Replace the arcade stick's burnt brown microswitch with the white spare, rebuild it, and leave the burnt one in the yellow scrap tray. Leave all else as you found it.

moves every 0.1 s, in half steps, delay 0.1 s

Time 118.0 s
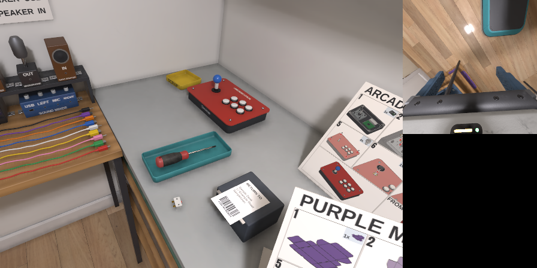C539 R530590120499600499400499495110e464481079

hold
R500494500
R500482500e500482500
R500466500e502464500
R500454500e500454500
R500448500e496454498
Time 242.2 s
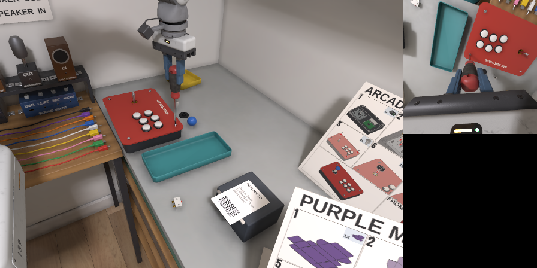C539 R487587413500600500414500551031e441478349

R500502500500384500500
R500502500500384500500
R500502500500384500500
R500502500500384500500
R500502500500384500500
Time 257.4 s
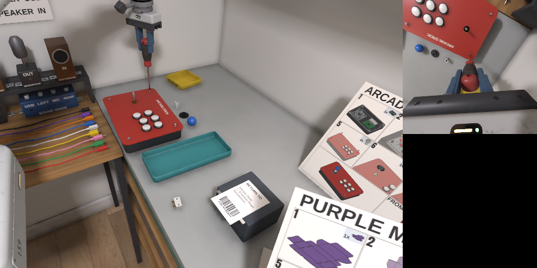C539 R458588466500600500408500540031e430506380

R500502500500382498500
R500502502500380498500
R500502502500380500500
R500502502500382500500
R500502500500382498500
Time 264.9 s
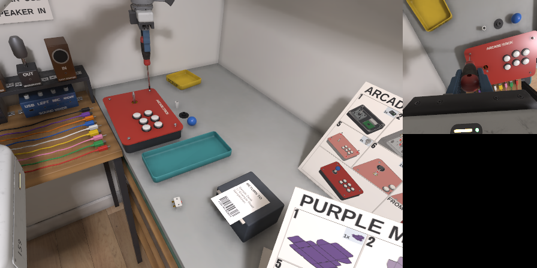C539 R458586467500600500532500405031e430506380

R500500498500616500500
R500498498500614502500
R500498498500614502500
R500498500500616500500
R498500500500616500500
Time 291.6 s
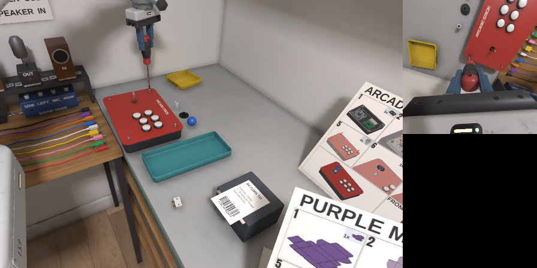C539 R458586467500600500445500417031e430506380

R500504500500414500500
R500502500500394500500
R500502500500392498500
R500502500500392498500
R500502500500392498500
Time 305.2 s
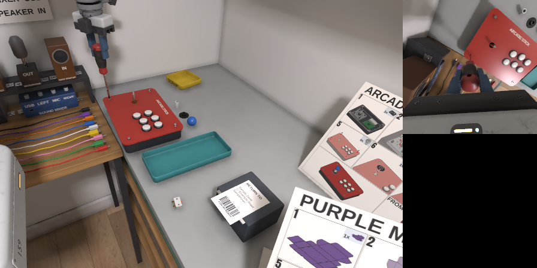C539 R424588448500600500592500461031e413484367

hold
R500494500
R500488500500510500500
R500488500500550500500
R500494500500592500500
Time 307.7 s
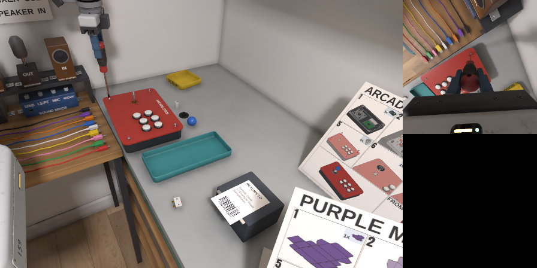C539 R424586448500600500504500600031e413483366

R498506502500568500500
R500512500500516500500
R500510500500456500500
R500502498500410500500
R500502498500388500500
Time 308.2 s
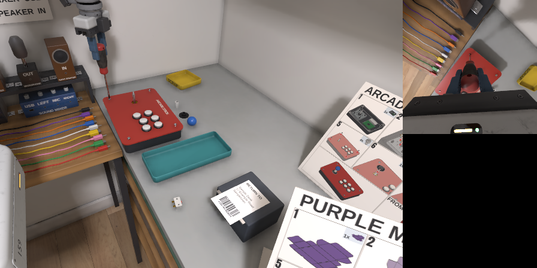C539 R424588448500600500521500598031e412484367

R500502498500384500500
R500502500500384500500
R500502500500384498500
R500502500500384500500
R500502500500384500500
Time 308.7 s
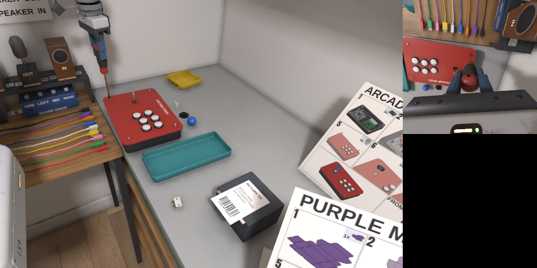C539 R424588448500600500424500565031e412483367

R500502500500384500500
R500502500500384498500
R500502500500384500500
R500502500500384500500
R500502500500384500500
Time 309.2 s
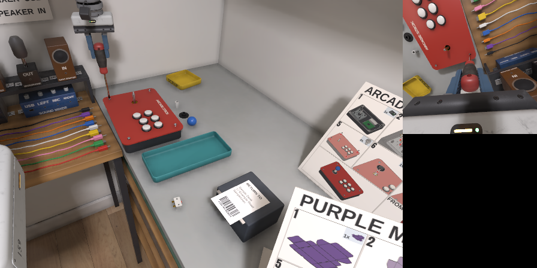C539 R425588448500600500407500463031e413483367

R500502502500384498500
R500502502500384498500
R500502502500384500500
R500502500500384500500
R498502500500384498500
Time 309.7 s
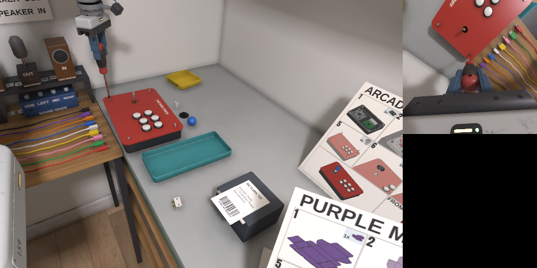C539 R425588448500600500489500401031e413484367

R498502500500384498500
R498502502500384500500
R500502500500384500500
R498502500500392500500
R498502500500432500500
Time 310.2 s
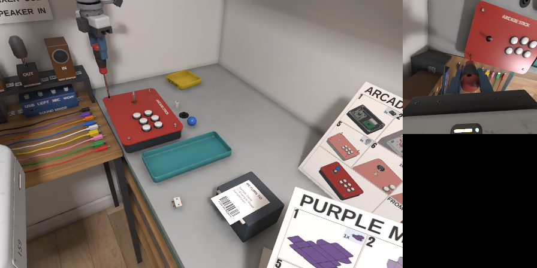C539 R424588448500600500582500443031e413484367

R500502500500474500500
R500502500
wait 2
R500494500
R500488500500510500500
R500488500500550500500
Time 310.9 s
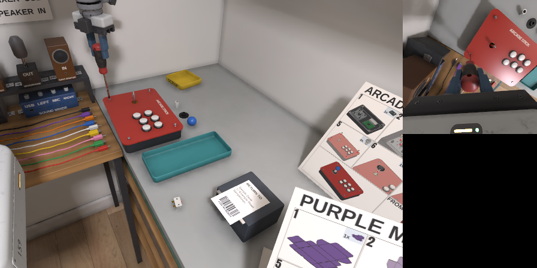C539 R424587448500600500592500462031e413484367

R500494500500592500500
R500498500500612502500
R502500500500614502500
R502498498500616500500
R502498498500616500500
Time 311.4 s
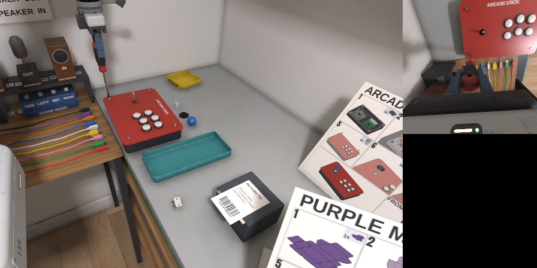C539 R424586448500600500538500408031e413483367

R500498500500616500500
R500500498500616502500
R500500498500616502500
R500500498500616502500
R498498498500616502500
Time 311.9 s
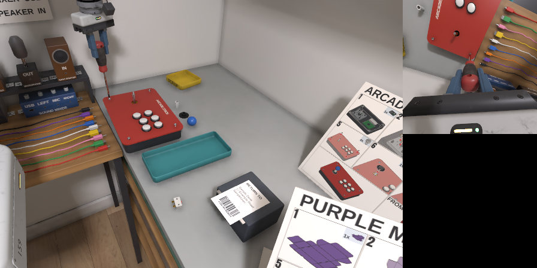C539 R425586448500600500445500416031e413483366

R498500500500616502500
R500498500500616500500
R500500498498616500500
R498498498500616502500
R498500500500616502500
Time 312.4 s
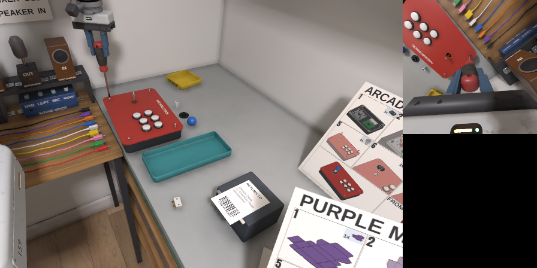C539 R425586448500600500402500520031e413483366

R498498500500616502500
R498500500500616500500
R500498500500616500500
R500498500500616500500
R500500502500616502500
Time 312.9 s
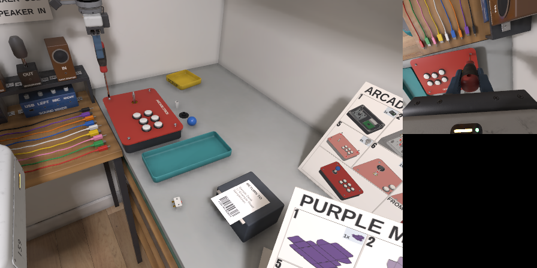C539 R424586448500600500462500592031e412483366

R498502502502608502500
R500506500502568500500
R500510500500516498500
R500508500500456498500
R500504500500408500500
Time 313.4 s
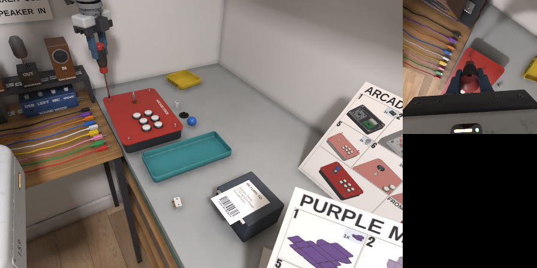C539 R424587448500600500542500591031e412483367

R500502498500388500500
R500502500500384498500
R500502500500384498500
R500502500500384500500
R500502500500384500500
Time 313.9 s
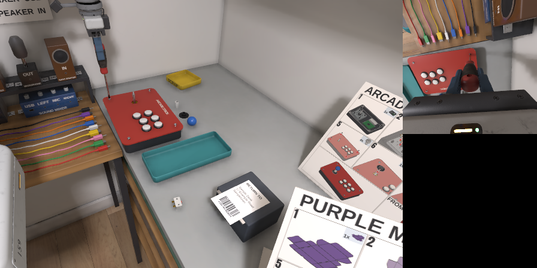C539 R424587448500600500448500585031e412483367

R500502500500384500500
R500502500500384500500
R500502500500384500500
R500502500500384500500
R500502500500384498500
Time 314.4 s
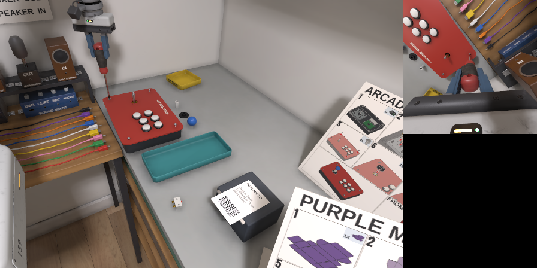C539 R424587448500600500400500494031e413483367

R500502500500384498500
R500502500500384500500
R500502502500384500500
R500502502500384498500
R498502502500384498500
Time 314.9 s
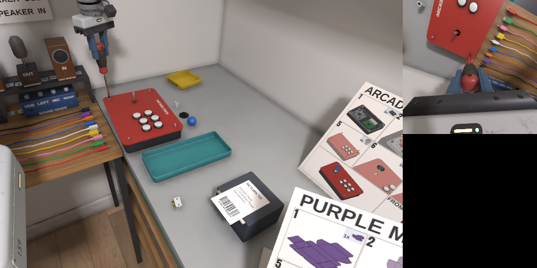C539 R425587448500600500458500409031e413484367

R500502500500384498500
R500502500500384500500
R500502500500384500500
R498502500500384498500
R498502500500392498500
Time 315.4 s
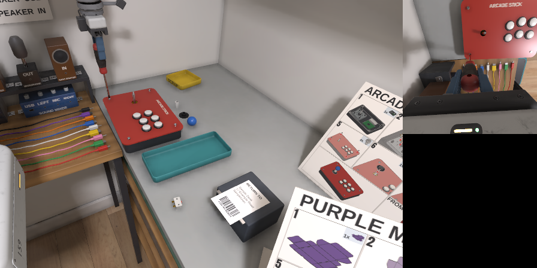C539 R424587448500600500561500421031e413484367

R498502500500432500500
R500502500500476500500
R500502500500496500500
hold
R500500500
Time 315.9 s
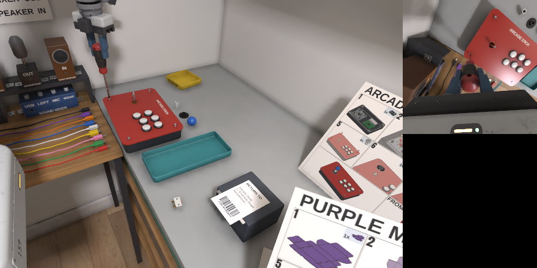C539 R424587448500600500592500462031e413484367

R500494500
R500488500500510500500
R500488500500550500500
R500494500500592500500
R502498500500612502500
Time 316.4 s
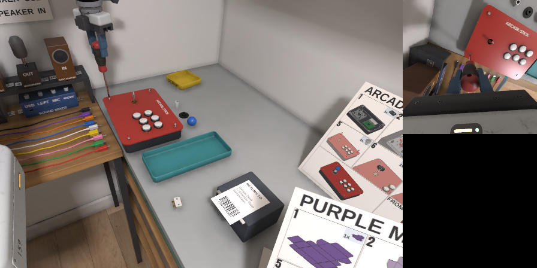C539 R424586448500600500580500440031e412483367

R502500500500614502500
R502500498500616500500
R500500498500616500500
R498498498500616500500
R500498498500616502500
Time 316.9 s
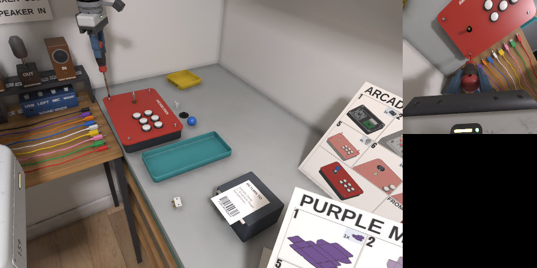C539 R424586448500600500485500401031e413483367

R500498498500616502500
R500500500500616502500
R500500500500616500500
R500500498500616500500
R498498498500616502500
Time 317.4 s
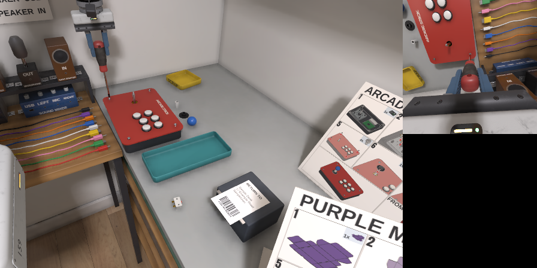C539 R425586448500600500406500467031e413483366

R498498498500616502500
R500498500500616502500
R498500500500614502500
R498500500500616502500
R498500500500616500500
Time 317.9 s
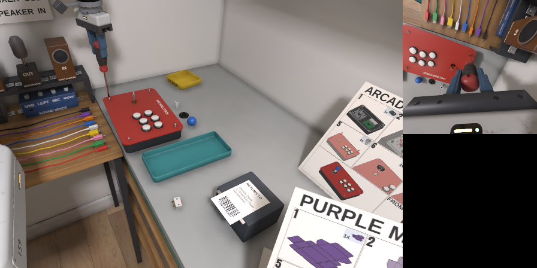C539 R424586448500600500426500567031e413483366

R500498500500616500500
R500498500500616500500
R500498500500616502500
R498500502500608502500
R500506502500568500500
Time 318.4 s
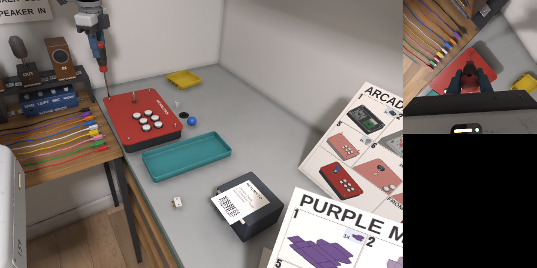C539 R424586448500600500525500597031e412483366

R500512500500516500500
R500510500500456500500
R498504498500410500500
R500502498500388500500
R500502498500384500500
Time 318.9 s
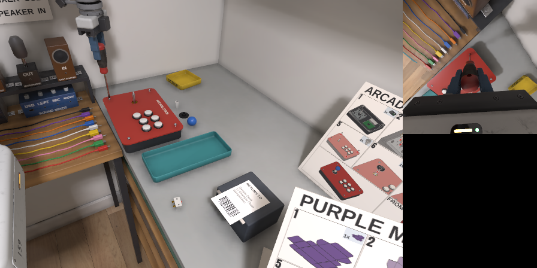C539 R424587448500600500500500600031e413484367

R500502498500382500500
R500502498500382498500
R500502500500384498500
R500502500500384500500
R500502500500384500500
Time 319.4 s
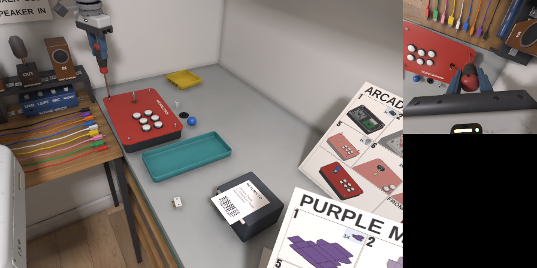C539 R424587448500600500412500547031e413483367

R500502500500384500500
R500502500500384500500
R500502500500384500500
R500502500500384500500
R500502502500384498500
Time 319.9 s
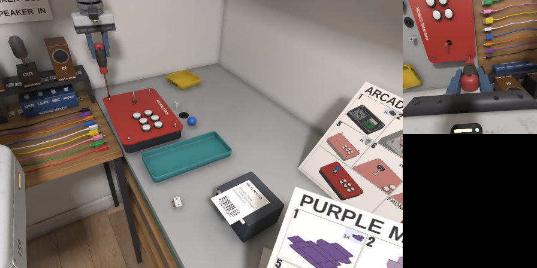C539 R425587448500600500412500453031e413483367

R498502502500384498500
R500502502500384500500
R500502500500384500500
R498502500500384500500
R498502500500384498500
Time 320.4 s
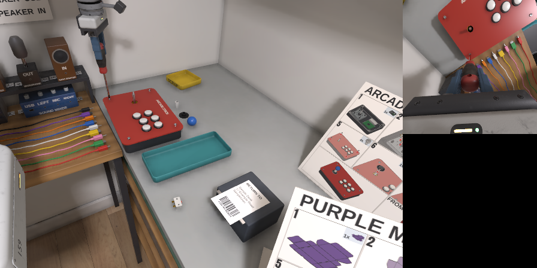C539 R425587448500600500511500401031e413484367

R498502500500384498500
R498502500500384500500
R500502500500392500500
R500502500500432500500
R500502500500476500500
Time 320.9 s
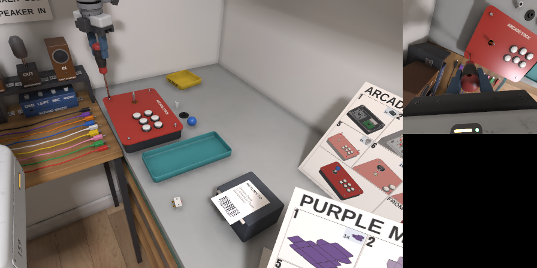C539 R424587448500600500590500457031e413484367

R500502500500496500500
hold
hold
R500494500
R500488500500510500500
R500488500500550500500
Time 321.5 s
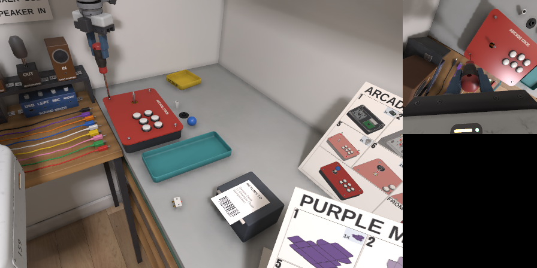C539 R424587448500600500592500461031e413484367

R500494500500592500500
R500498500500612500500
R502500500500614502500
R502500498500616502500
R502500498500616500500
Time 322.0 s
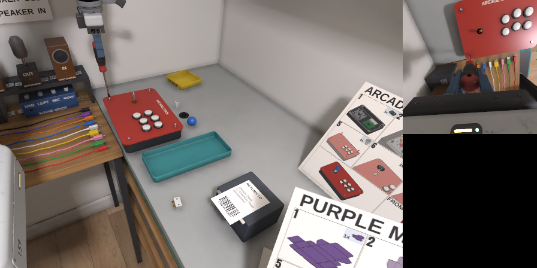C539 R424586448500600500528500404031e413483367

R500498498500616500500
R498498498500616502500
R500498498500616502500
R500500498500616502500
R500500500500616500500
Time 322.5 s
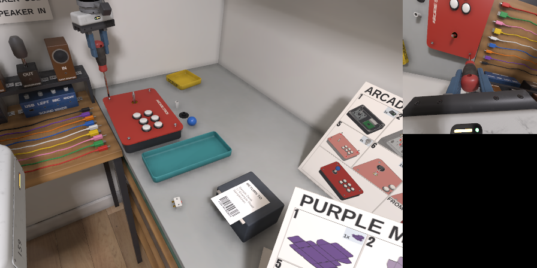C539 R425586448500600500428500430031e413483366

R498498500498616500500
R498498498500616502500
R498500498500616502500
R500500498500616502500
R500500500500616500500
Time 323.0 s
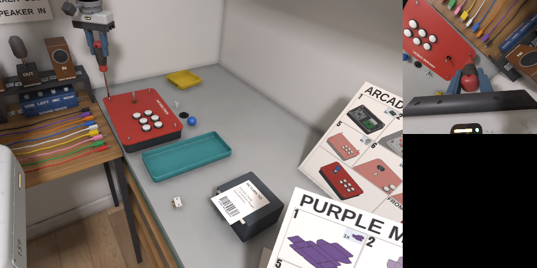C539 R424586448500600500405500531031e413483366

R498498502500616500500
R498498500500616502500
R498500500500616502500
R500500500500616500500
R500498502500614500500
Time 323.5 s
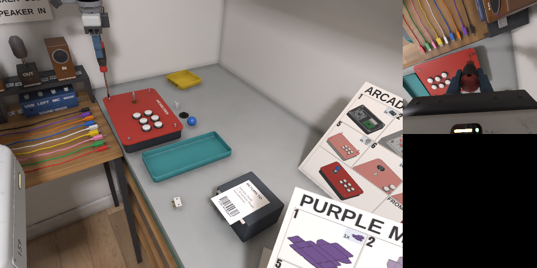C539 R424586448500600500472500596031e413483366

R500498502502608500500
R500506500502568500500
R500512500500516500500
R498510500500456500500
R498504500500410500500
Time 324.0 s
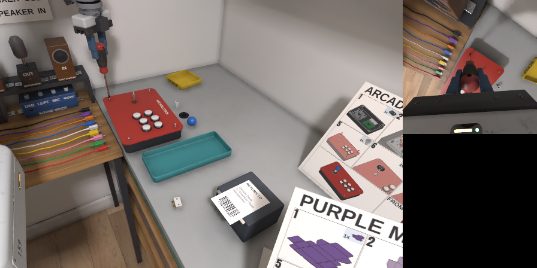C539 R424587448500600500537500593031e412483367

R500502498500388500500
R500502498500384500500
R500502498500382500500
R500502500500382500500
R500502500500384498500
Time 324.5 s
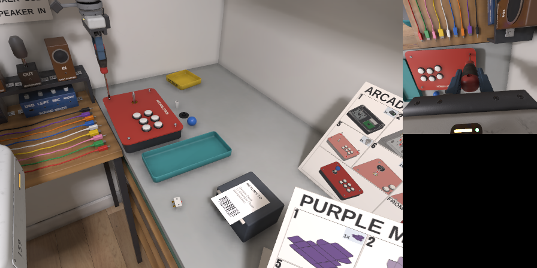C539 R424587448500600500439500579031e413483367

R500502500500384500500
R500502500500384500500
R500502500500384500500
R500502500500384498500
R500502500500384498500
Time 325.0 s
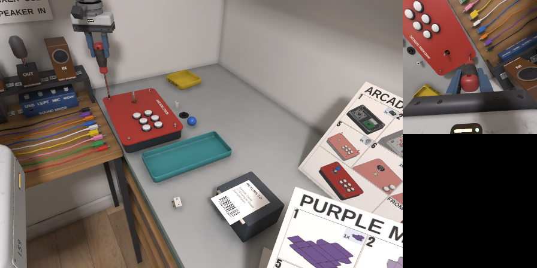C539 R424587448500600500401500484031e413483367

R500502500500384500500
R500502500500384500500
R500502502500384498500
R500502502500384498500
R500502502500384498500
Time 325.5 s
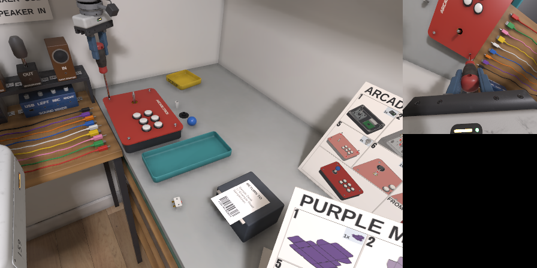C539 R424587448500600500458500409031e413483367

R500502500500384500500
R500502500500384498500
R498502500500384498500
R498502500500384498500
R500502500500392500500
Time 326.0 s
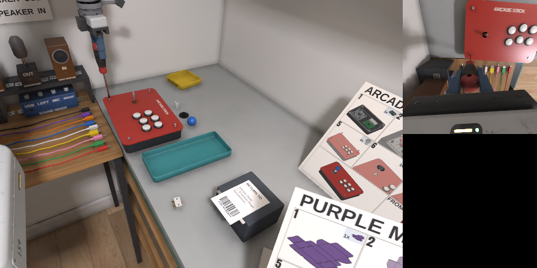C539 R424587448500600500569500427031e413484367

R500502500500432500500
R500502500500474500500
hold
hold
R500494500
R500488500500510500500
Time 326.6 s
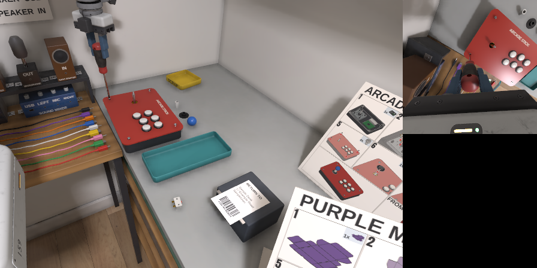C539 R424587448500600500593500462031e413484367

R500488500500550500500
R500494500500592500500
R500498500500612500500
R502500500500616502500
R502500498500616502500
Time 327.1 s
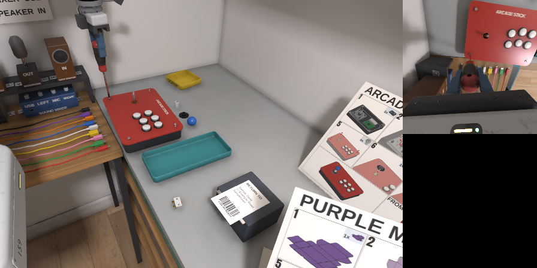C539 R424586448500600500557500418031e412483367

R502500498500616500500
R500498498500616500500
R498498500500616502500
R500498498500616502500
R500500498500616502500
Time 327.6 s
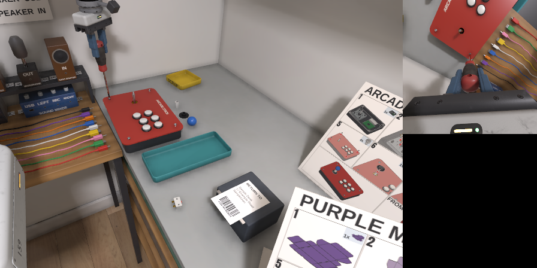C539 R424585448500600500454500411031e413483366

R500500498500616500500
R500500498498616500500
R498500500500614502500
R498498500500616502500
R498498500500616502500
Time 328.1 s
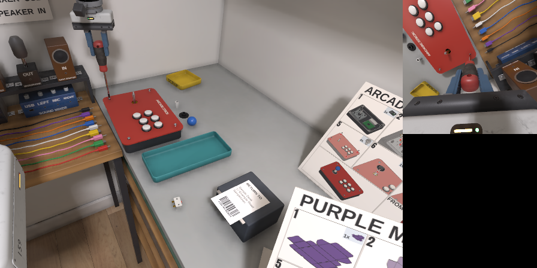C539 R424586448500600500400500498031e413483366

R498498500500616500500
R500500500500616500500
R500498500500616502500
R498500500500616502500
R498500500500616500500
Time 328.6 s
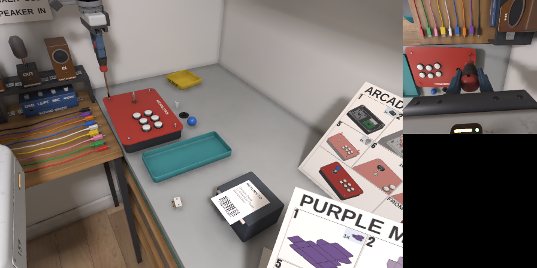C539 R424586448500600500452500588031e413483366

R498498500500616500500
R500498502502608500500
R500506500500568500500
R500512500500516500500
R500510500500456500500
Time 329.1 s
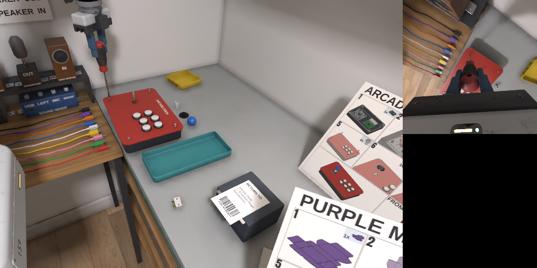C539 R424586448500600500542500591031e412483367

R500504498500408500500
R500502498500388500500
R500502500500384500500
R500502500500384500500
R500502500500384500500
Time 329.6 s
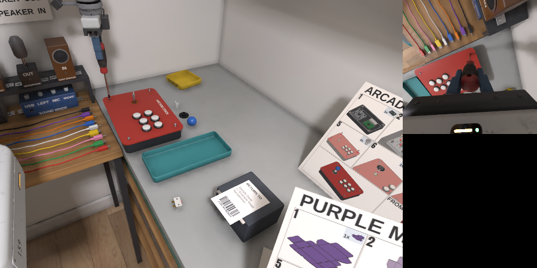C539 R424587448500600500468500595031e413483367

R500502498500382498500
R500502500500382500500
R500502500500384500500
R500502500500384500500
R500502500500384498500
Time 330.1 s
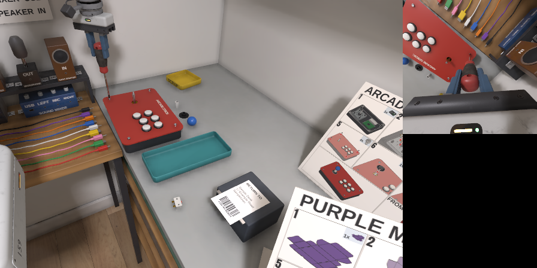C539 R424587448500600500401500516031e413483367

R500502500500384498500
R500502500500384500500
R500502500500384500500
R500502502500384498500
R500502502500384498500
